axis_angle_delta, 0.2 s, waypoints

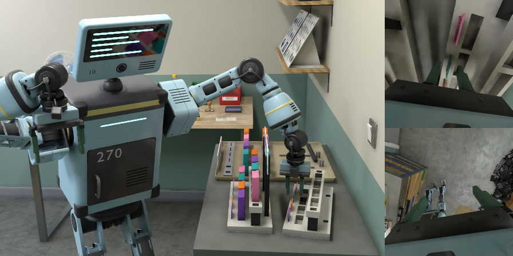R 380 -299 410, 0 -1 -100, 0 -100 1, 110. L 360 585 60, -1 1 -100, 76 65 0, 38. Base. Camera 1616 -629 833, -82 50 -28, 53 85 -3

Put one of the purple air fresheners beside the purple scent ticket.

right position: 0.0 0.0 0.0
left position: -0.6 0.3 2.5; rotation: 0.15 -0.99 -0.04 0.5
base: 0.0 0.0 0.0
